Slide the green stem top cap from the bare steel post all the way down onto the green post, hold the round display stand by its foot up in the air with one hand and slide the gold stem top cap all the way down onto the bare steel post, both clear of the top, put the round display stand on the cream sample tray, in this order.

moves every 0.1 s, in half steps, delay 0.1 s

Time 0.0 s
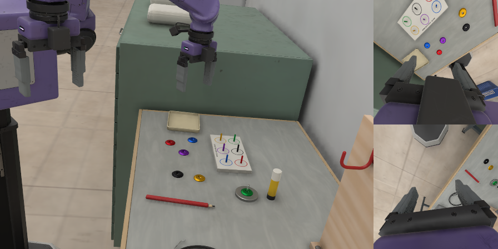C527 R441576422500600500573500568094e359518407 L514601510500600500427500432094e438513494

hold
R500504500 L500504500
R500516500e500516500 L500516500e500516500
R500532500e500534500 L500532500e500534500
R500550500e500550500 L500550500e500550500
R500564500e500558497 L500564500e503556500
R500566500e500558497 L500566500e504558499
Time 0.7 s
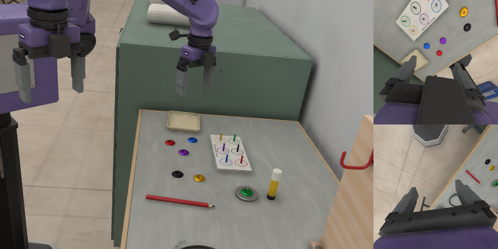C527 R441580422500600500573500568094e359522407 L513606510500600500427500432094e439517494

R500566500e500558497 L500564500e504556499
R500558500e499556498 L500556500e502556499
R500556500e500556500 L500556500e500554500
R500552500e500554500 L498554501e498554501
R500552500e498554501 L500552500e498554501
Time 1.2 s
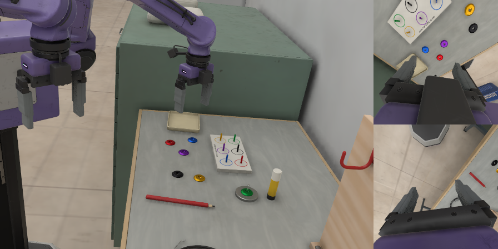C527 R441593422500600500573500568094e359534406 L514619510500600500427500432094e439528494

R500550500e498554501 L500550500e497554500
R500544500e498552504 L500542500e494554499
R499528498e498540504 L500530500e494542499
L500514500
R498504501
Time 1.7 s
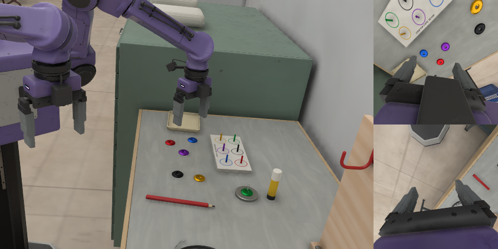C527 R442603422500600500573500568094e359545407 L514628510500600500427500432094e439539494

hold
hold
hold
hold
L507502489
L516502478499502498500
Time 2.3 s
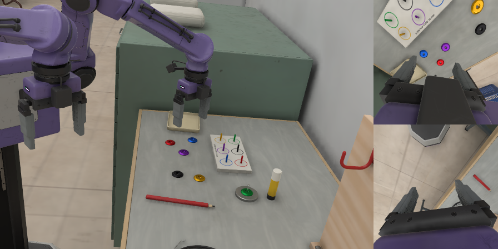C527 R441603422500600500573500568094e359546407 L514629510500600500427500432094e438540494

L534504453
L548506432498504497500
L562508411496504498500
L572510401495504496491e548530477
L576510395495504496500e554536475
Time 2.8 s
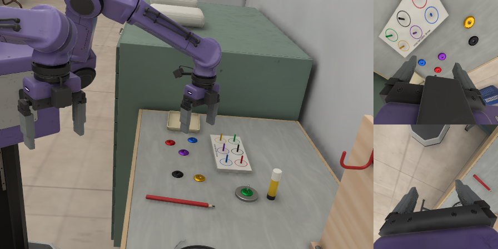C527 R441603422500600500573500568094e359546407 L520630500501600499425500433094e443542492

L576510393494504495493e556540474
L578510391494506495500
L578510391494506495492
L578510391495506494500
L579510393495504494493
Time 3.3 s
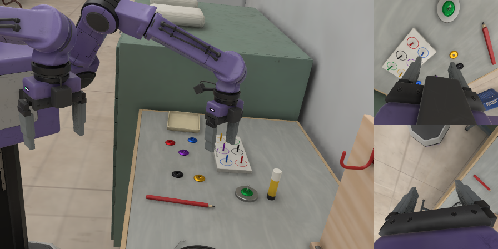C527 R441603422500600500573500568094e359546407 L536632479503600496423499436070e455550488

L574514397495504494500e565566482
L570518405494504495492e565572485
L555530421
L541540442496502498493
L524552466498502497500
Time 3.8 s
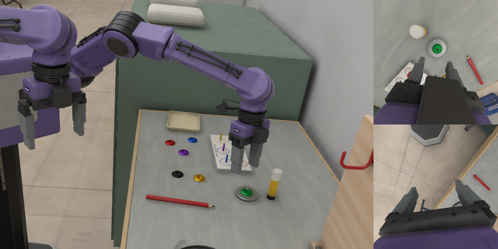C527 R441603422500600500573500568094e359546407 L550635458505600493421500438055e468564485

L512556486
L504548495
L502534499
L500520500
L500510500500500500497
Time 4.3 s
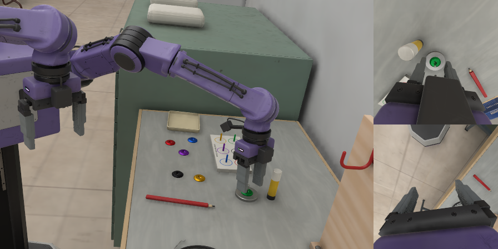C527 R441603422500600500573500568094e359546407 L553644454506599492421500439048e472570483

L500502500500500500497
L500500500
hold
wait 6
L499506498
L499514498
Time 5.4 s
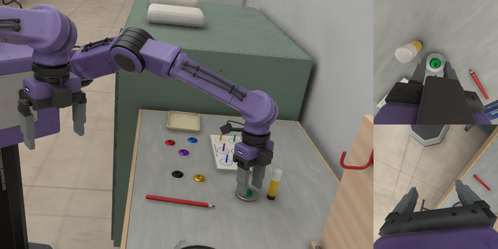C527 R441603422500600500573500568094e359546407 L553646454506599492421500439045e472571483

L499518498
L500518500
L500512500
hold
hold
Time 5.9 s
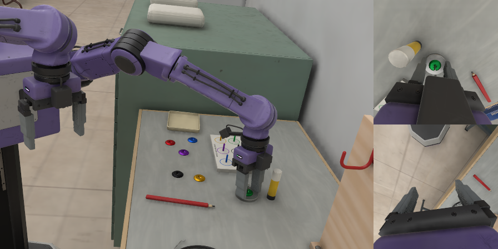C527 R441603422500600500573500568094e359546407 L553649454506599492421500439045e473572482

L500502500500500500460
L500502500500500500460
L500502500500500500464
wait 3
R508502504503504500500 L500496500
R517506509506508498500 L500486500
R535512519513518497500 L500470500
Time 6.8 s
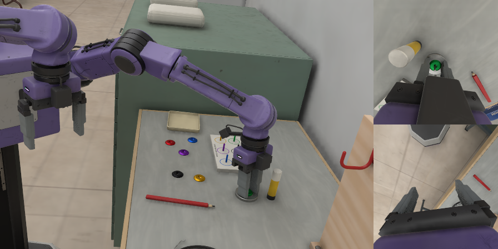C527 R441603422500600500574500568094e359546407 L553649454506599492421500439031e473572482

R548516526519526495500 L500454500
R561522533523532494500 L499444506500502500500
R571524539526536495494 L499440516500504500500
R578526541528540493500 L498448540500512500500e491466517
R579526543529540492495 L498458565500522500500e490462523
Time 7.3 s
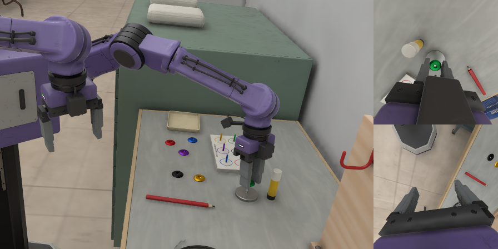C527 R451607427504599512584490553088e367550406 L553640455506599492420500440031e472568484

R579526543529542492500 L497474596500534500500
R579524543529540492495e547536502 L495484621501542502500
R582524543529540492500 L493490635501546502500
R582524543529540492495 L494492642501548502500
R583524542529542492500 L494494642500548500500
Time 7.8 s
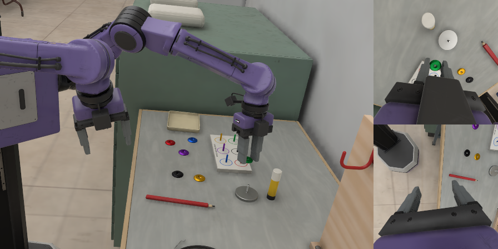C527 R468612436514595530595479524078e377558406 L553634473504599490409500459031e470559492

R582524540529542492494 L492494643500548500500e506468566
R581524538529542492500 L491494641500548500500
R581522538529542492495 L493494640503548500500
R581522538529540492500 L494500629503544500500
R582522537529540492495 L495508613503538500500
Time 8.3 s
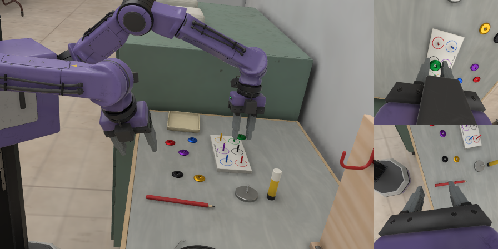C527 R483616443527587541596473495062e386567407 L552633500501599489401500489031e472552506

R578522535529538492500 L495520585500528500500
R573520532527536492489 L497528555500520500500
R557514524521530494500 L498530527
R541510516513522495500 L499524511
R523504510508512497500 L498516501
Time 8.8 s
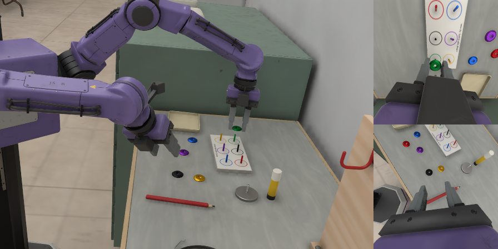C527 R500621451543576548589474462046e393576410 L551637519499599489401500512031e474552515

hold
hold
hold
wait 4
L500502500
L498504501
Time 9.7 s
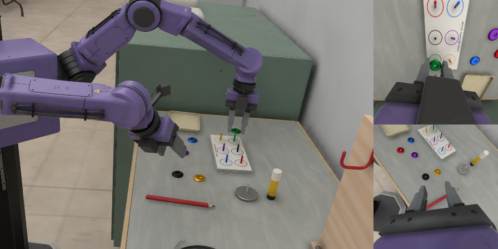C527 R503622452547574548586474457046e394577411 L551639520499599489401500513031e475552515

L498510501
L498512501
L500514500
L500514500
L500512500
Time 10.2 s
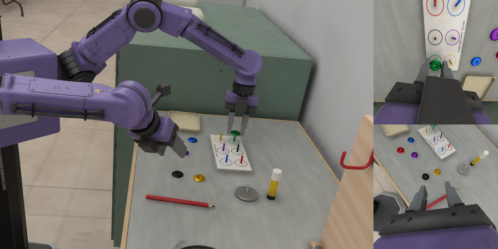C527 R503622452547574548586474457046e394577411 L551641520499599489401500513031e475553515

L500510500
hold
hold
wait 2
L500504500
L500512500
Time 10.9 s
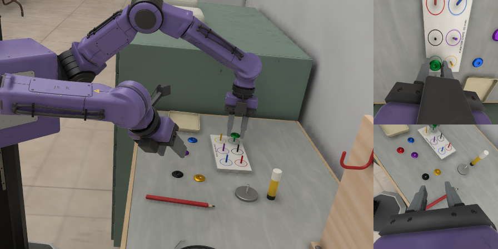C527 R503622452547574548586474457046e394577411 L551643520499599489401500513031e476553515

L500520500e505508491
L497524500
L497522500
L498518501
L500512500
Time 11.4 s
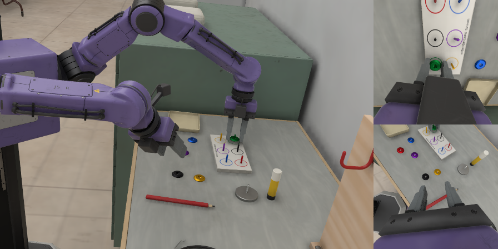C527 R503622452547574548586474457046e394577411 L551646520498599490401500513031e477555514

L500506500500500500511
hold
hold
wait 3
R504502505504504499500 L500494500
R509506508507508499500 L500484500
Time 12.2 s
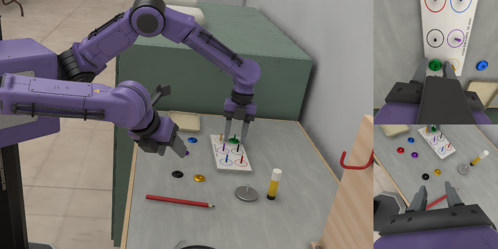C527 R502622452547574548586474457046e394577411 L551648520499599489401500513042e478555514

R519512518513518497500e505516496 L500464500
R528516526518526496500e508522497 L500448497
R537520534523532494500e510524503 L499440483500494500500
R542520538526536495500e514520512 L499444466500488500500
R546524540528540493500e514522515 L500458434500476500500
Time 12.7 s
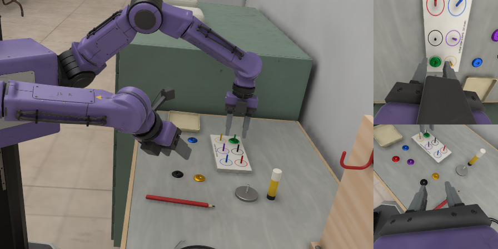C527 R507624455554569548579477444046e395580411 L551641519499599489401500512042e475553515

R548524539528540493500e514522517 L500474406500466500500
R546524540529540492500e517522522 L502488382500458500500
R544522537528538493500e516514530 L501496375500456500500
R531516527521528494500e513516520 L501500408500468500500
R517508515e508522504 L498502448
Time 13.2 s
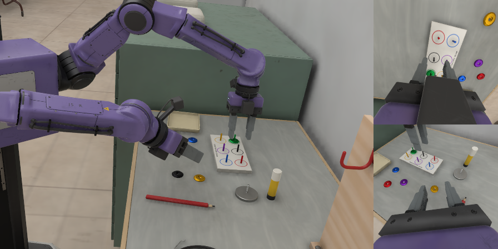C527 R515628463568558545562486423046e399585415 L551635504501599490400500492042e471553504

Re503532488 L499500483
Re501536482
Re501542482
Re502548483
Re501554484
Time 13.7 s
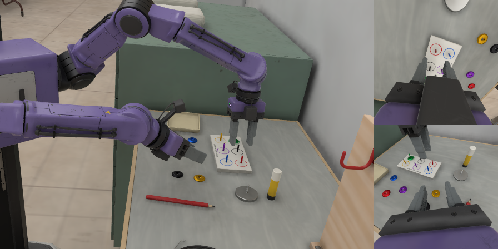C527 R518630466573554542555490417046e400591414 L551635494502599490402500482042e470554501

R508504504504506499500e502544496 L501500482500492500508
R519512515512518499500e508534514 L500500442500478500500
R530524525518526496500e513518530 L500500399500464500509
R531536527519528495500e514516535 L502500372500454500500
R525548519516522495500e515516532 L501502365500452500507
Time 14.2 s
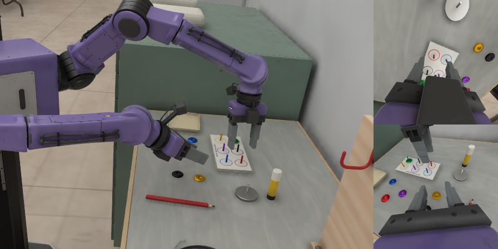C527 R521632467576552539548494413046e401599415 L551635487503599490404500473056e470555497

R514558512510514497500e510522523 L499504366500452500500
R508560507e507526515 L501512380500458500506
R502550503e502526509 L499526402497466500500
R501536502 L500542432497476500507
R500522500 L500554462
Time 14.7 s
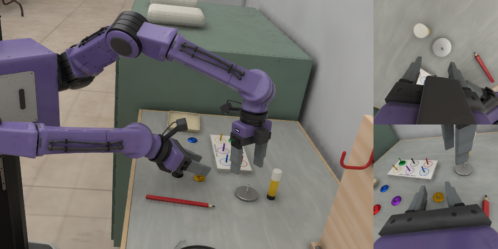C527 R524642470581547535539500408046e403603419 L551637462506600492417500444069e469563486

L501554484500494500500
L499544496
L500530500
L500516500
L498506501499500498503
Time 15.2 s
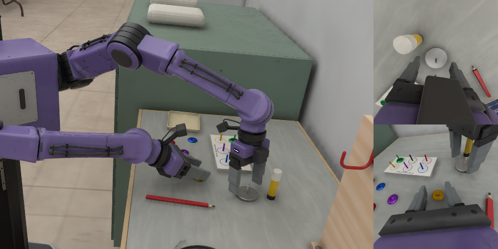C527 R524645470581547534539500408046e403605420 L551647457506599492421500439076e470568483

hold
hold
L500498500500500500500
hold
hold
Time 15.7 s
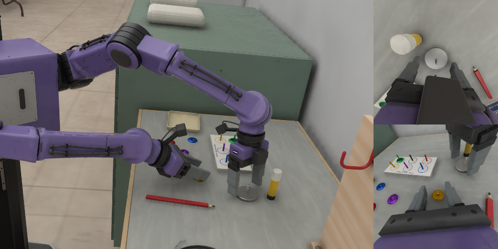C527 R524645470581547534539500408046e403605420 L551648457507599492421500439079e470568482

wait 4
R500506500 L499506498
R500514497 L499514498
R499518498 L499518498
R499516498 L500516500
R500510500 L500510500
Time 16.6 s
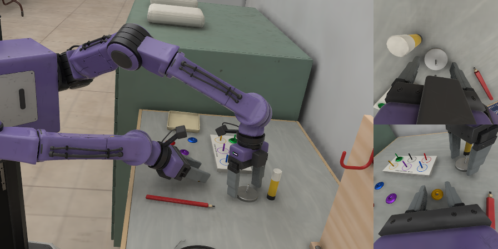C527 R524647470581547534539500408046e403606420 L551649457507599492421500439079e470569482

hold
hold
R500502500500500500460 L500500500500500500460
R500502500500500500460 L500502500500500500460
R502502499500502500470 L500500500500500500460
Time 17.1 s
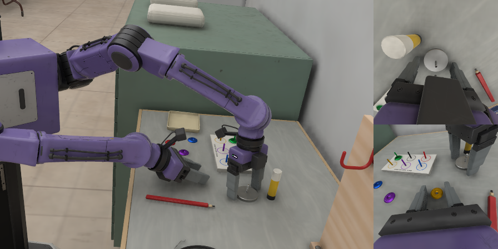C527 R524648470581547535539500408030e403607420 L551650457506599492421500439077e471570482

L500500500500500500490
L500500500500500500490
R500502500 L500500500500500500490
hold
hold
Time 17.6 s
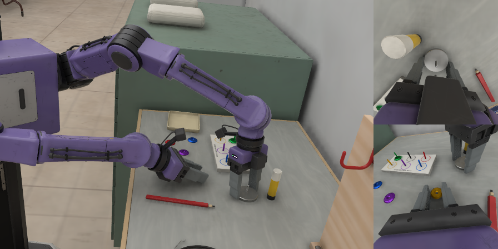C527 R524648470582547534539500408030e403607420 L551651457506599492421500439059e471570482

hold
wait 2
R500492500 L500494500
R500482500 L500484500
R500462500 L500466500
R496444501500498500500 L497450500500502500500
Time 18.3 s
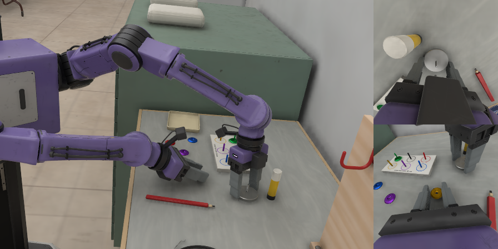C527 R524647470581547534538500408031e403606420 L551650457506599492421500439059e471569482

R487432500500492500500 L488442504500506500500e484472505
R476432498500486500500 L477444510500514500500e474464505
R462438500500474500500 L459456519500524500500e462454504
R448448498500466500500 L444468526500534500500e453446508
R435454498500458500500 L433478532500542500500e449444509
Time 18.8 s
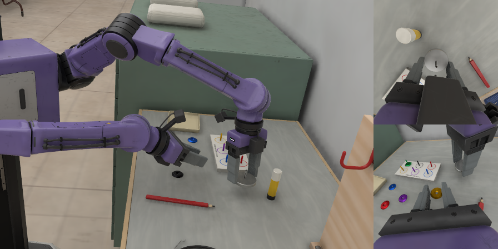C527 R520634470578548541546500411031e401601415 L547640459506599491416500446059e467563483

R428458498502454499500 L429486535500544500500
R425458498502452499500 L426488538501546502500
R425460498502450499500 L426490538501546502500
R424460496502450499500 L426488538501548502500
R425462498501450502500 L423490537500548500500
